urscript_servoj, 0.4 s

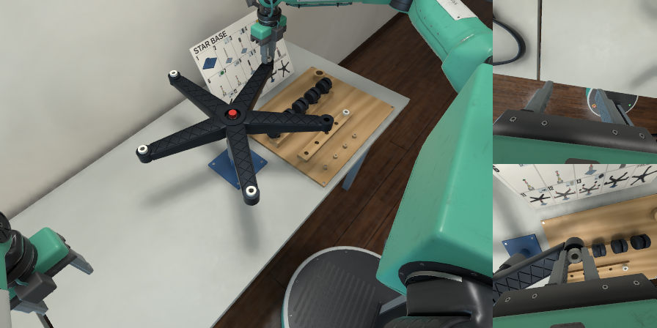R joints 92 56 -91 88 -89 90 -134, 638 -388 255, 0 0 -100, -24 -97 0, 22. L joints 104 65 -95 98 97 -97 21, 576 420 338, 0 0 -100, -20 -98 0, 72. Torso joints 628. Base. Camera 243 350 843, 32 -47 -82, -85 -52 -3
servoj([1.5999, 0.9753, -1.5877, 1.5401, -1.5544, 1.5776, -2.3359]) # right
rq_move(203) # right
servoj([1.8226, 1.1312, -1.6607, 1.7032, 1.6970, -1.6876, 0.3686]) # left
rq_move(89) # left
set_torso([0.628])
set_base([0.000, 0.000, 0.0000])

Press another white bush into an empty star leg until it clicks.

servoj([1.5800, 0.9856, -1.5792, 1.5260, -1.5329, 1.5552, -2.3606]) # right
rq_move(254) # right
set_base([0.000, 0.000, 0.0006])
